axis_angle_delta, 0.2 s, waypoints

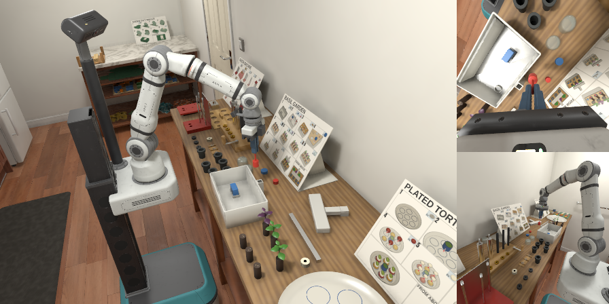R 490 -256 195, 1 0 -100, 75 66 1, 5. Base. Camera 87 -1404 920, 21 83 -51, 95 -30 -10

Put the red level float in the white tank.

position: -2.3 -5.3 2.1; rotation: -0.58 0.26 0.77 0.6; gripper: 0.0
base: 0.0 0.0 0.0
